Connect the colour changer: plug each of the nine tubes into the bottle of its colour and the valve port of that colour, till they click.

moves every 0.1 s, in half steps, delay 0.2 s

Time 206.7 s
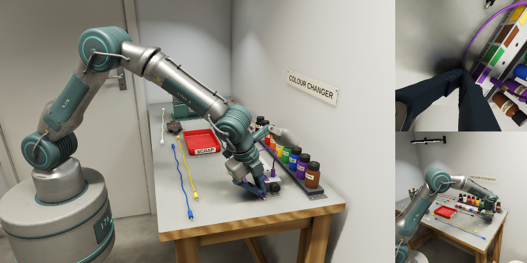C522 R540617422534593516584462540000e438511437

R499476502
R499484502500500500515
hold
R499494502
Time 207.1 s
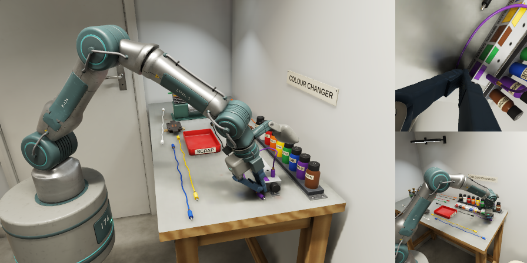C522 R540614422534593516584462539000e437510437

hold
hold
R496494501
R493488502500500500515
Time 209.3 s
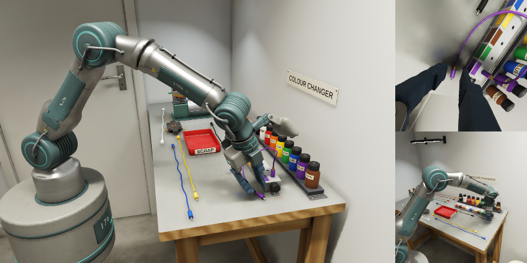C522 R539609421534593516584463539030e435508438

R499532502500496500500
R503528503
R502522505
R501516503
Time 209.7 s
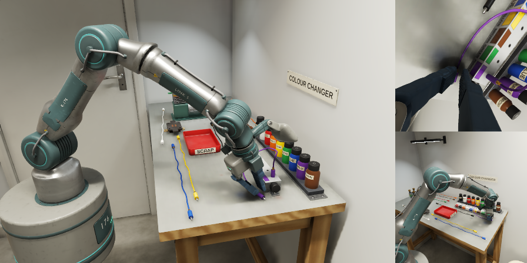C522 R539614421534593517583462542011e437509437

R499512502
R497510501500500500489
R497508501
R497510501
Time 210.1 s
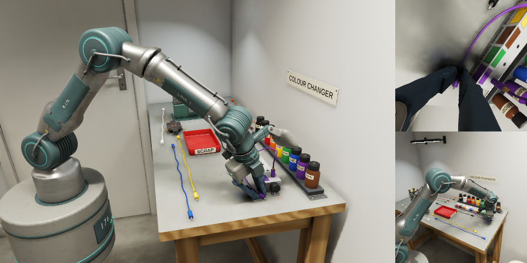C522 R540618422534593517583462542011e439511436

hold
hold
hold
R499484504502500501500
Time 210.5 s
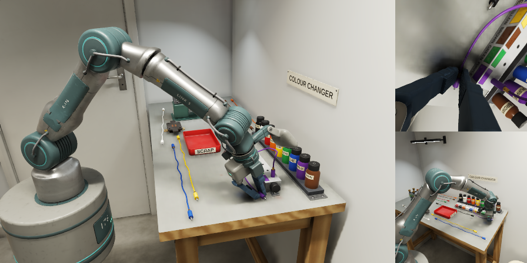C522 R540618422534592517582462542008e439511436

R499456504506502500500
R502416507523510500500
R503392510542520501500
R508378513553524500500
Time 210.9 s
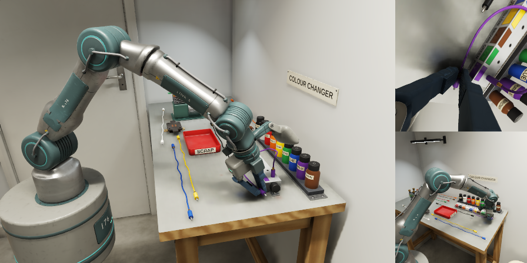C522 R540613422534592520583461539008e438510436

R510370514553524500500
R511364517549522499500
R511362517548520498500
R515364518545520499500
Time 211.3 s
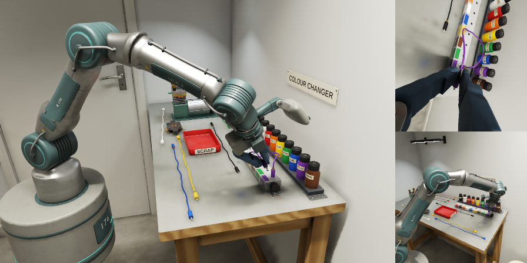C522 R542588425539581544588453509008e433508432

R520366520543518499500
R533370525540518500500
R549376529540518500500
R574398537539518499500
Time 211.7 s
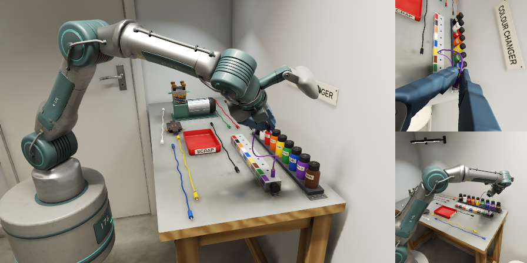C522 R546561428547565560587453482008e430506430

R592426544539518497500
R603470544541518498500
R599508538541518498500
R575552523541520498500
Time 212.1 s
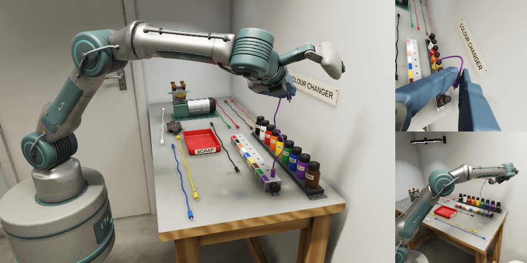C522 R562543435555547569583462460008e437512429

R544582508541522498500
R517604494548524498500
R506612489549524499500
R505610493549522501500
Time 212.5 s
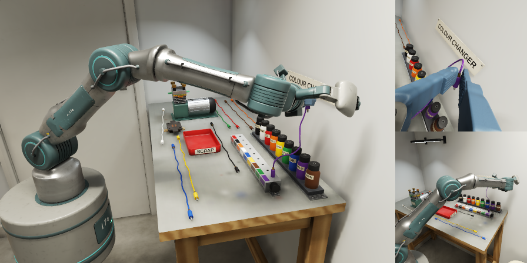C522 R575558438567522571574478437008e446522427

R506596500540520500500
R507574505525512501500
R506550506
R504522506
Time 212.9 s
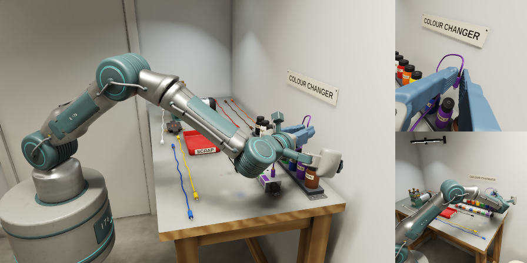C522 R577577437576503565565497424008e450527426

hold
R497496503
hold
hold
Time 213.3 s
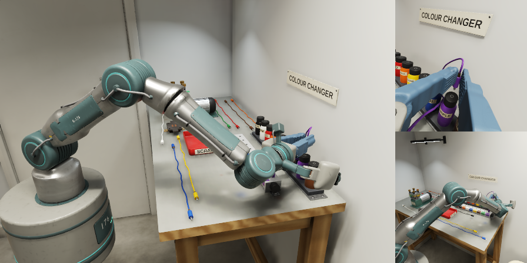C522 R578582437576502565565499424008e453530426

hold
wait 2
R497508501
R498518499
R498520499
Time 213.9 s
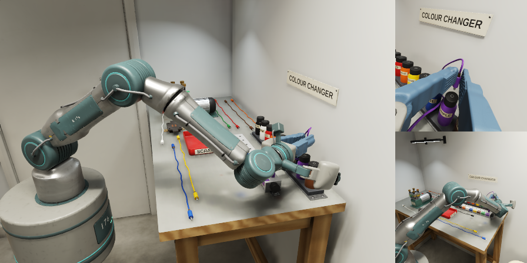C522 R578582437576502565565499424008e453530426

R499514502
R499510504
R499508504
R497508501
